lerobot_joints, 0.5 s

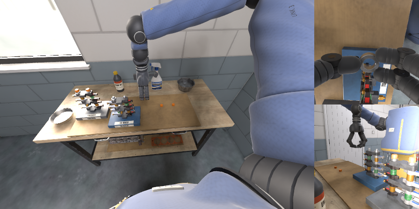R joints 121 29 -113 119 -71 19 8, 649 -83 216, 0 0 -100, -99 17 0, 17, tips 0 -19 157, 15 20 159, -15 21 160. Torso joints 698. Base. Head -15 45. Camera 135 -26 655, 67 -18 -72, -26 -97 0
{"j1.pos": 121.0, "j2.pos": 28.8, "j3.pos": -113.2, "j4.pos": 119.1, "j5.pos": -70.6, "j6.pos": 19.5, "j7.pos": 7.8, "grip.pos": 11, "thumb_x.pos": 0.0, "thumb_y.pos": -19.1, "thumb_z.pos": 157.1, "index_x.pos": 15.2, "index_y.pos": 20.3, "index_z.pos": 159.5, "middle_x.pos": -15.2, "middle_y.pos": 20.6, "middle_z.pos": 159.6, "t1.pos": 698.2, "forward.pos": 0.0, "left.pos": 0.0, "turn_left.pos": 0.0, "pan.pos": -15.1, "tilt.pos": 45.4}

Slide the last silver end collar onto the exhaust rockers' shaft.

{"j1.pos": 121.1, "j2.pos": 17.7, "j3.pos": -108.9, "j4.pos": 111.5, "j5.pos": -70.6, "j6.pos": 23.9, "j7.pos": 12.7, "grip.pos": 2, "thumb_x.pos": 0.0, "thumb_y.pos": -8.2, "thumb_z.pos": 151.7, "index_x.pos": 15.2, "index_y.pos": 10.2, "index_z.pos": 154.6, "middle_x.pos": -15.2, "middle_y.pos": 9.8, "middle_z.pos": 154.3, "t1.pos": 698.2, "forward.pos": 0.0, "left.pos": 0.0, "turn_left.pos": 0.0, "pan.pos": -15.1, "tilt.pos": 45.4}
